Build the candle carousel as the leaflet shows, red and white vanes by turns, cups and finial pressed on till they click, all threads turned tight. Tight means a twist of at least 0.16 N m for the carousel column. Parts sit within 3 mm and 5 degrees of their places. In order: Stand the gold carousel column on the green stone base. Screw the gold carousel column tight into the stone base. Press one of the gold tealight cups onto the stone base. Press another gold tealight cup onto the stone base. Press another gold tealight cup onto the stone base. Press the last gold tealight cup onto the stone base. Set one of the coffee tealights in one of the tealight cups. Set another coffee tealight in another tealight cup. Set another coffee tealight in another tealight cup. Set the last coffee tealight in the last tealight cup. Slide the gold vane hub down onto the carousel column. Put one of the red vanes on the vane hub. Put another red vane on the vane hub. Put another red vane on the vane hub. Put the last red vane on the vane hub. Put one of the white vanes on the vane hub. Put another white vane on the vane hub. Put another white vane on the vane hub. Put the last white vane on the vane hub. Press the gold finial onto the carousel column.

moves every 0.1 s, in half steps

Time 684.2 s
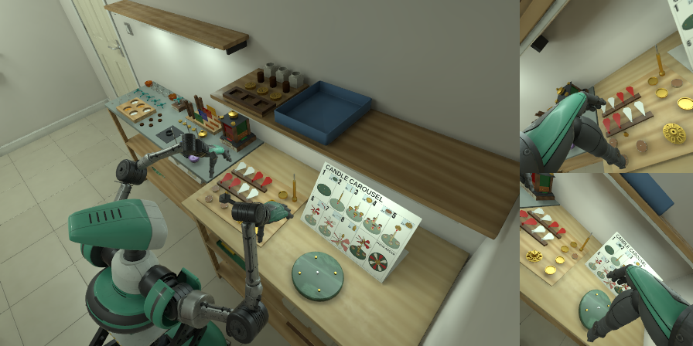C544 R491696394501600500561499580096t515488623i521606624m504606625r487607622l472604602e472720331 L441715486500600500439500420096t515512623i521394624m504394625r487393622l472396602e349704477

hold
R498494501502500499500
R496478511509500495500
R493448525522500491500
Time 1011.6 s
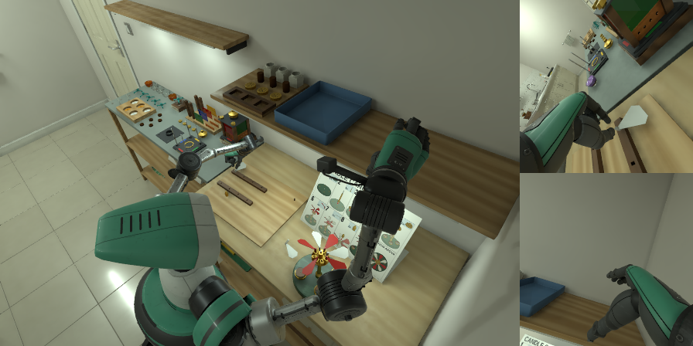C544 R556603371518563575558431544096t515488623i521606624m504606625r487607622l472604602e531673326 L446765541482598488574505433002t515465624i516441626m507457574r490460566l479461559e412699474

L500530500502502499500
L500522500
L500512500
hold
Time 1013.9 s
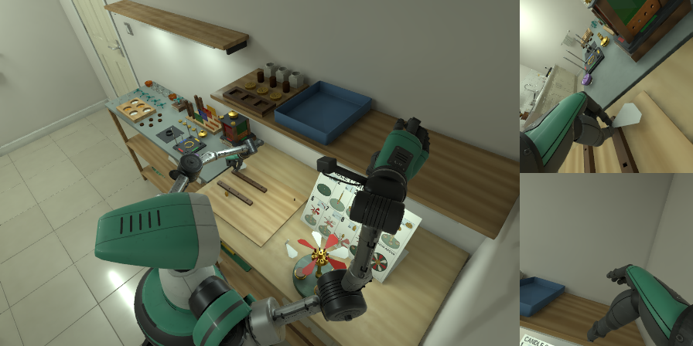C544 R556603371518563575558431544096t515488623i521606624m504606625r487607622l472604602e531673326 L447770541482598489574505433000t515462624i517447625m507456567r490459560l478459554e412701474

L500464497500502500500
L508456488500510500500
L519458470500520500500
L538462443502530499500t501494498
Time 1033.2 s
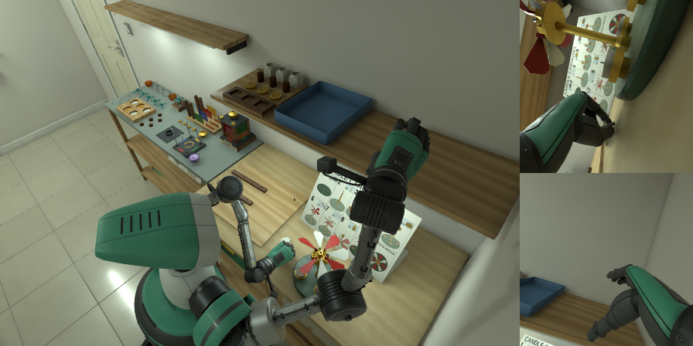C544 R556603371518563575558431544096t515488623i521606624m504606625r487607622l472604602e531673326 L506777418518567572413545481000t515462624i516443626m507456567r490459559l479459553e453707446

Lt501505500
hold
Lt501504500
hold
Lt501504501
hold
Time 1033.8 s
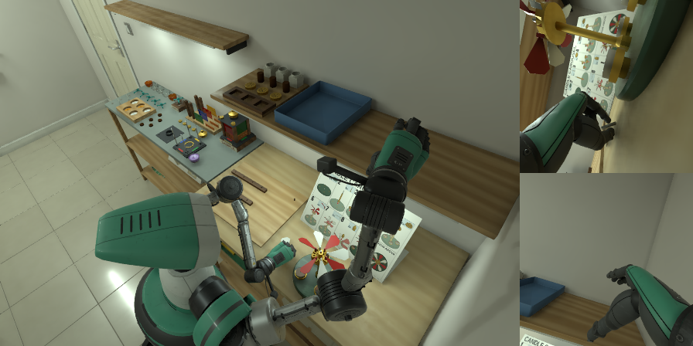C544 R557603371518563575558431544096t515488623i521606624m504606625r487607622l472604602e531673326 L506777418518567572413545481002t515465623i516440626m507456567r490459559l479459553e453707446

L499494496
L498486491t501504501
L497478484
L496474480t500499500m500500502r500500502l500501502
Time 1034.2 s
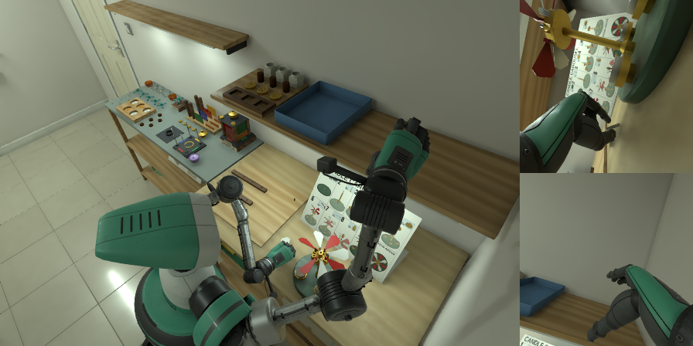C544 R557603371518563575558432544096t515488623i521606624m504606625r487607622l472604602e531673326 L505773416518567572412545481006t515469624i516440626m507456567r490459559l479459553e454706445

L495482486m500499504l500500503
Li499500500l500501505
Lm499499503r500500502
Lm499500502r500500502l501501503
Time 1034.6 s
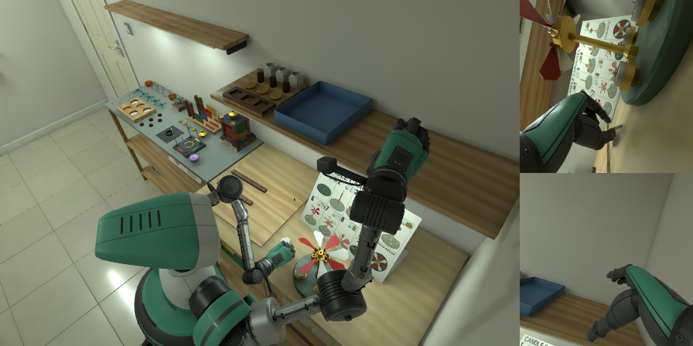C544 R556603371518563575558431544096t515488623i521606624m504606625r487607622l472604602e531673326 L505772415518567572413545481005t516467624i515440626m506455571r490460562l478460558e454705445

L500498500m500500502r500500502
L500488500m500500502r500500502
L500480503494498500500r500500502
L498478515481498503500m500501501r500500502
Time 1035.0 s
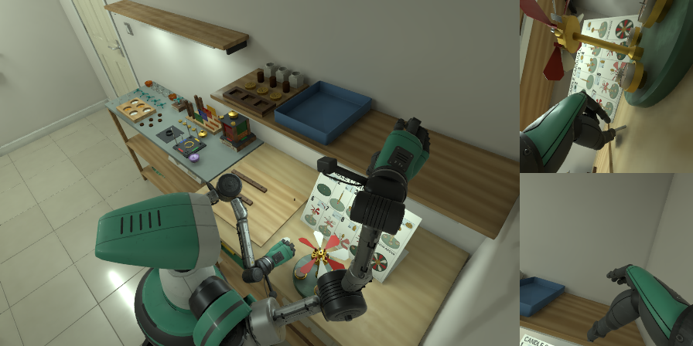C544 R557603371518563575558431544096t515488623i521606624m504606625r487607622l472604602e531673326 L505769415518569570412544479005t516467624i515440626m506455573r490460565l479461559e453704446

L494482529467498508500m500501501e449476561
L492484542453496510500r500500501e424478577
L490484549445496511500e401482587
L490484552443496511500e388490582
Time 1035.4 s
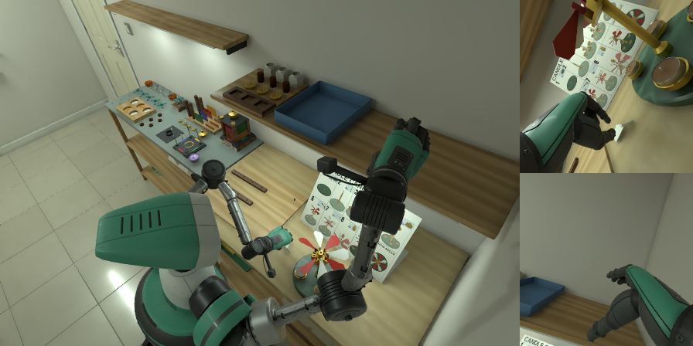C544 R557603371518563575558431544096t515488623i521606624m504606625r487607622l472604602e531673326 L503767423510590542410527464004t515467624i515440626m506456574r490460566l479461559e438700461

L490488552443494511500e390498565
L494490551448492511500
L497492548455492510500
L497498540466494506500
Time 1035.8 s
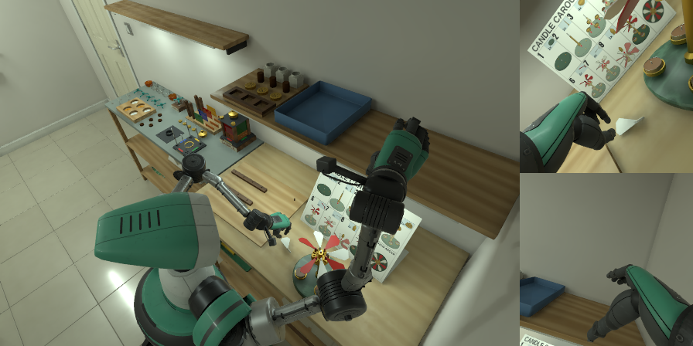C544 R556603371518563575558431544096t515488623i521606624m504606625r487607622l472604602e531673326 L501765432501600508412505454004t515467624i515440626m506456574r490460566l479461559e417700472

L498496531477496504500
L497496518
L498498507497500500500
hold
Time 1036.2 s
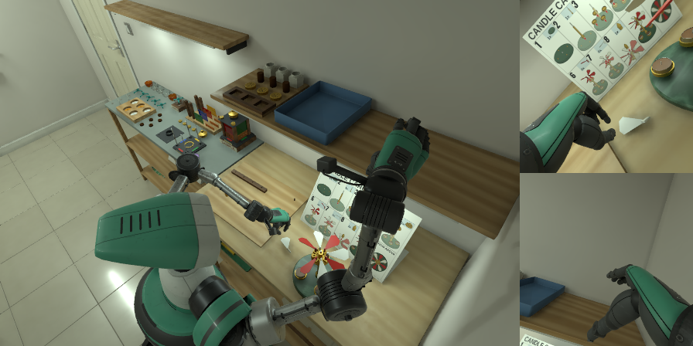C544 R556603371518563575558432544096t515488623i521606624m504606625r487607622l472604602e531673326 L501765435500600500412500453004t515467624i515440626m506456574r490460566l479461559e411701474

hold
hold
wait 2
L500498497501514502500t499499500i500501500
L501498492502532506500
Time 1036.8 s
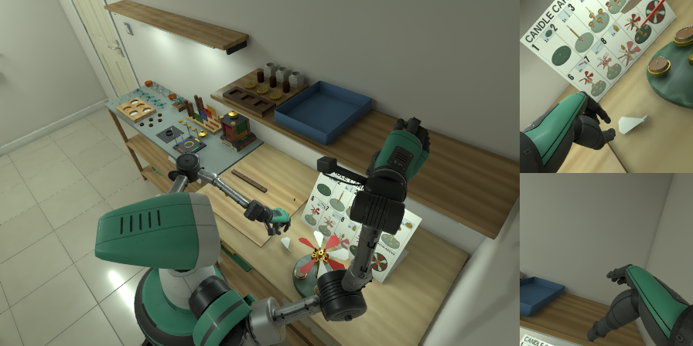C544 R557603371518563575558431544096t515488623i521606624m504606625r487607622l472604602e531673326 L501765434499600501409500459003t515467624i516440626m506456574r490460566l479461559e411701474

L499500490504546510500t500499500e489486502
L501500489506556510500e493484501
L501500489508562509500e493488501
L499502487508564509500e497492500
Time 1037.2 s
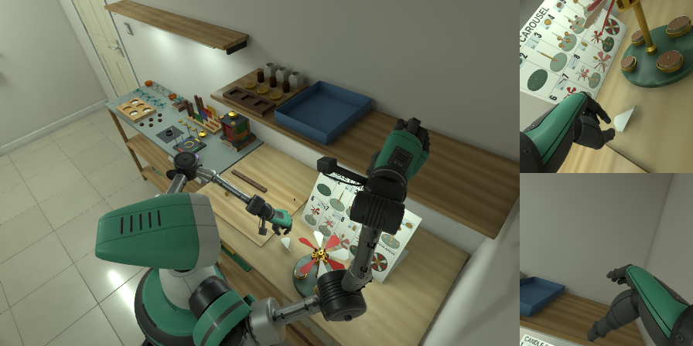C544 R557603371518563575558432544096t515488623i521606624m504606625r487607622l472604602e531673326 L501765432493600507400493499003t515466624i516441626m506456574r490460566l479461559e409698474

L499498490511564509500
L498500491512562508500
L498500489511562506500
L498500489512564505500
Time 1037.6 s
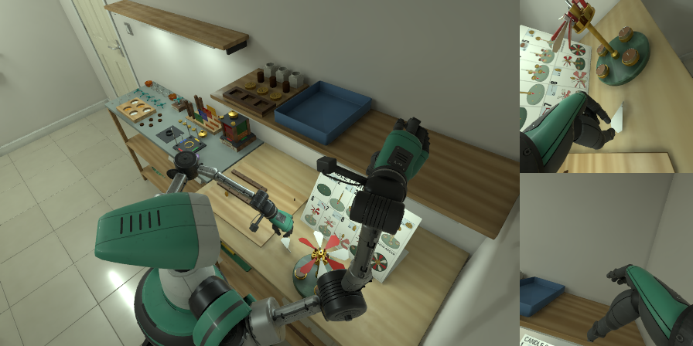C544 R556603371518563575558431544096t515488623i521606624m504606625r487607622l472604602e531673326 L501765430494598519411486543003t515466624i516441626m506456574r490460566l479461559e410697474

L496500490513564502500
L495500491514564501500e509500498
L495500491513562499500e509498498
L496500493513562499500
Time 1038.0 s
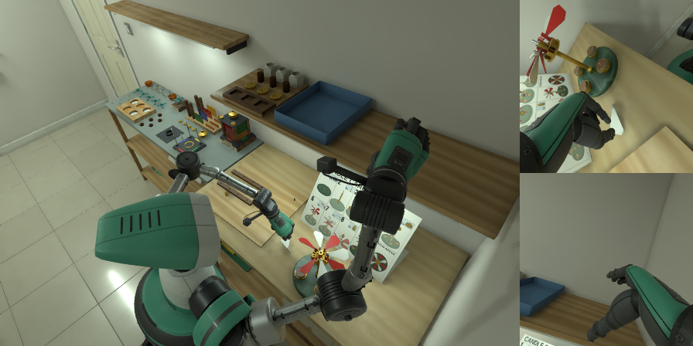C544 R556603371518563575558431544096t515488623i521606624m504606625r487607622l472604602e531673326 L500765429505596529439480577003t515466624i516441626m506456574r490460566l479461559e412697474

L496502493513564497500
L495502494512564495500
L495500494510564494500
L495500494510564494500e509508498
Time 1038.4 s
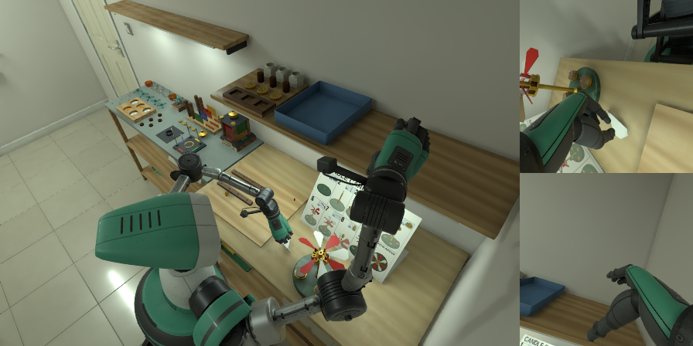C544 R556603371518563575558432544096t515488623i521606624m504606625r487607622l472604602e531673326 L500765427523593530480474595003t515466624i516441626m506456574r490460566l479461559e413700474

L495502494510564494500e509506498
L495500497509562492500e504510499
L495500497505562490500
L495500497505564490500
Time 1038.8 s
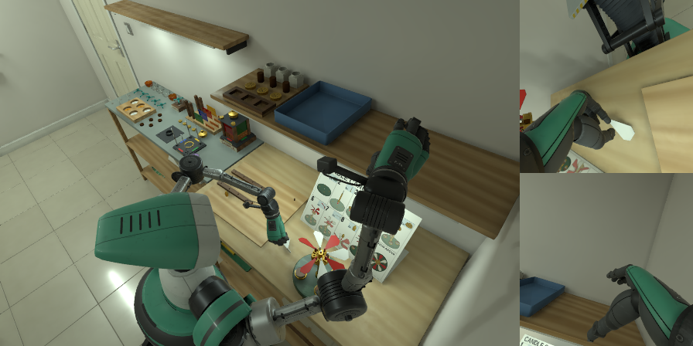C544 R557603371518563575558431544096t515488623i521606624m504606625r487607622l472604602e531673326 L500766426541589520522469593003t515466624i516441626m506456574r490460566l479461559e414702473

L495502497505564490500
L497502497504564489500e509508498
L499500496501564489500
L499500496501564489500
